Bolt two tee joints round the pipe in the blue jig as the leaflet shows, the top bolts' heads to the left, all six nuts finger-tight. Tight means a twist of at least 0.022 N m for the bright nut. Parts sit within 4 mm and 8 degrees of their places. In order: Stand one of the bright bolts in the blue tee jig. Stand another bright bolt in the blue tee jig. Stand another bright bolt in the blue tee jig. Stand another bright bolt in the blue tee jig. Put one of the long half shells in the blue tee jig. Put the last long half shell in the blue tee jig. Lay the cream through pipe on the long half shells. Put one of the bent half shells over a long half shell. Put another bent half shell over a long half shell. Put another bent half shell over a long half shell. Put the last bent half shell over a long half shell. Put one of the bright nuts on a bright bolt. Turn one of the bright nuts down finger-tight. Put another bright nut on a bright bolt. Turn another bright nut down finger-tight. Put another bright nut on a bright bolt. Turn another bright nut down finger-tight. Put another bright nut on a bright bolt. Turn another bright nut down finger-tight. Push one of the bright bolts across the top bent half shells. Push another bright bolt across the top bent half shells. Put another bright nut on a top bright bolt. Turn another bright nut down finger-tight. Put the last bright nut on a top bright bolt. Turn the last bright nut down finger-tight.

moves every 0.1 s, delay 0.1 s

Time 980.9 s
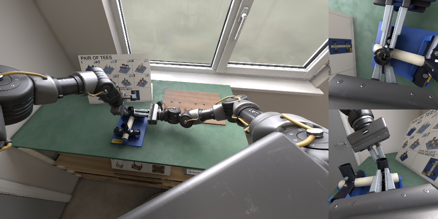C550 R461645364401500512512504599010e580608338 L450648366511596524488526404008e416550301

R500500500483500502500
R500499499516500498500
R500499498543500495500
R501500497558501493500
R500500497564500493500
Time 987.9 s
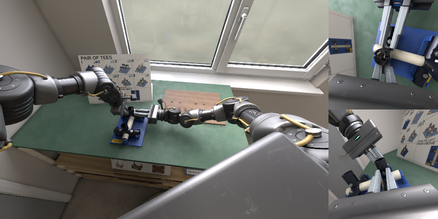C550 R461645364401500512512506599015e580608338 L450647366511596524488526404008e416550301

R499500499533500496500
R499500500501500500500
R500499501469500504500
R500499502448500506500
R500500502438500507500
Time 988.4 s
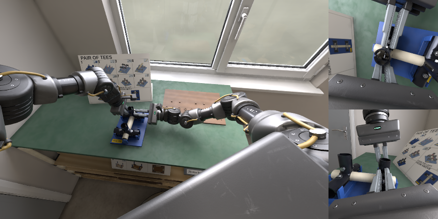C550 R461644364401500512512473596010e579606340 L450647366511596524488526404008e416550301

R501500502441500507505
hold
R501500499499500500500
R501500498531500496500
R501499498552500494500
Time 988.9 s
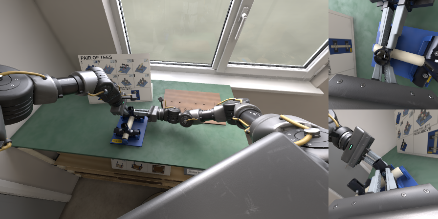C550 R461644364401500512511540591015e581609337 L450647366512596524488526404008e416550301

R499499498562500493500
R499500497559500494494e491490509
R499500498
R500500500501500500500
R500500501468500503500
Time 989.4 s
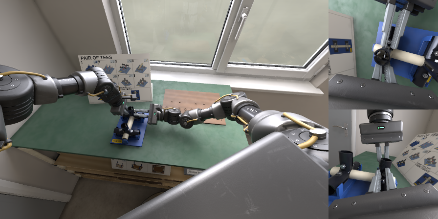C550 R461645363401500512511457589009e578605341 L450647366511596524488526404008e416550301

R500500502448500506500
R500500502438500507500
R500500502442500507505
R501500501468500504500
R501500499499500500500
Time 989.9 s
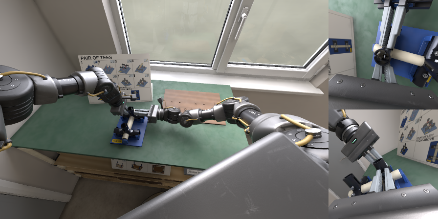C550 R461645365401500512511534593010e581609337 L450648366511596524488526404008e416550301

R501499499531500496500
R500499498552500494500
R500500497563500493500
R499500497559500494495e492490509
R499500499533500497500
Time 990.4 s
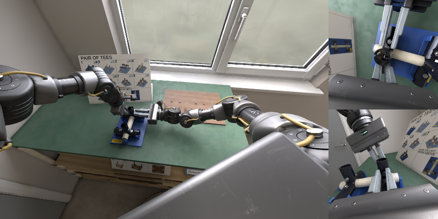C550 R461645364401500512512485598014e580607339 L450647366511596524488526404008e416550301

R499499500500500500500
R500499501468500503497
R501499502448500506500
R501500502439500508500
R501501502442500507506
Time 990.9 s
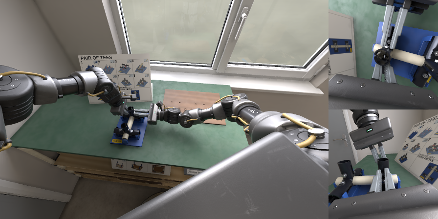C550 R461644364401500512512494599009e580607339 L450647366512596524488526404008e416550301

R501500501467500504500
R501500499499500500500
R501499498532501496500
R500499498552500494500e495489510
R500500497561500493500
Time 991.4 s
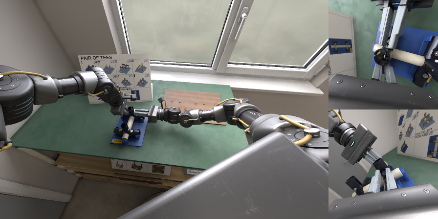C550 R461645364401500512512527596015e581609337 L450647366511596524488526404008e416550301

R499500498558500493494
R499500498533500496500
R499499500501500500500
R500500501469500504500
R501500502448500506500
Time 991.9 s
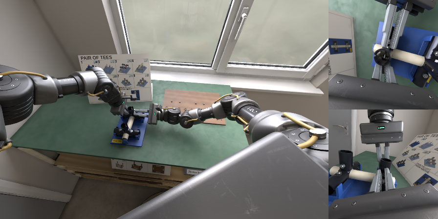C550 R461644364401500512511460591010e579606340 L450647366511596524488526404008e416550301

R501500503438500507500
R501501502441500507505e504508493
R501500501467500504500
R500499500499500500500
R500499499532500496500
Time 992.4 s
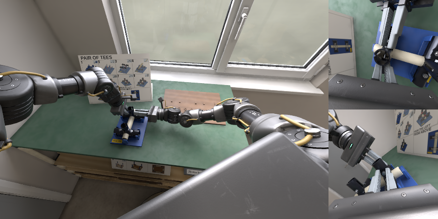C550 R461645365401500512511543590015e581609337 L450647366511596524488526404008e416550301

R501499497552500494500
R500500497562500493500
R499500497559500494494
R499500498533500497500
R500499499505500500500
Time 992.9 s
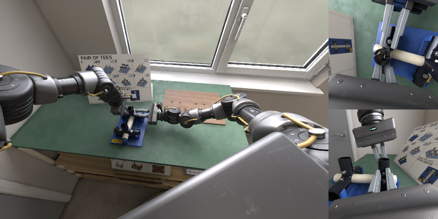C550 R461644364401500512512474596015e579606340 L450647366511596524488526404008e416550301

R500500500493500501500
R500500500495500500500
hold
hold
hold
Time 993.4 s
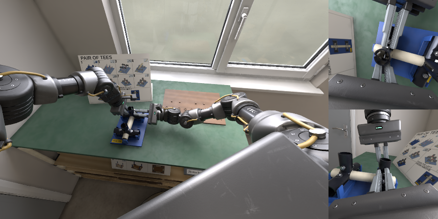C550 R461644364401500512511462592009e579606340 L450647366511596524488526404008e416550301

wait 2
R500499501476500503500
R500499502451500506500
R501500502437500508500
R501500502441500507505
R501500501468500503500
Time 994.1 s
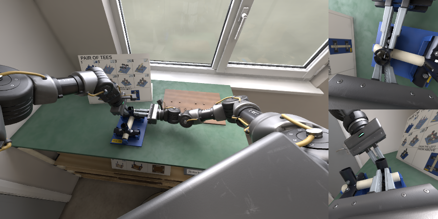C550 R461644364401500512512516598009e580609338 L450647366512596524488526404008e416550301

R501500499499500500500
R501499499532500496500e497492507
R500500498552500494500
R500499498562500493500
R499501496558500494495
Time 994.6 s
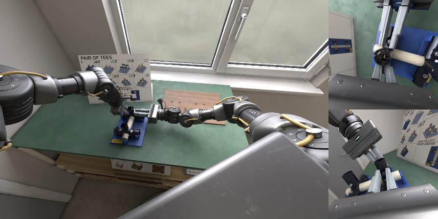C550 R461644364401500512512517598014e580608339 L450647366511596524488526404008e416550301

R499499498533500497500
R499500499501500500500
R500499501469500503500
R501500502448500506497e504506494
R501500503438500507500
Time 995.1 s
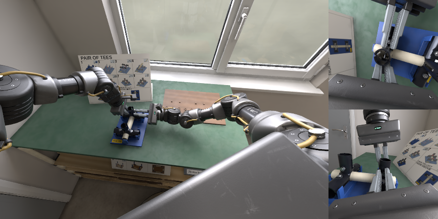C550 R461644364401500512511464593011e579607340 L450647366511596524488526404008e416550301

R501501502441500507505
hold
R501500499499500500500
R500499498531500496500
R500499498552500494500
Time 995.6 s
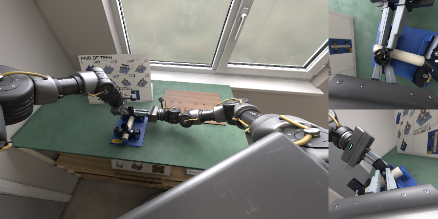C550 R461645364401500512511540591015e581610337 L450648366512596524488526404008e416550301

R500499497562500493500
R499500498559500493494
R499500499533500496500
R500500500501500500500
R500499501469500504500
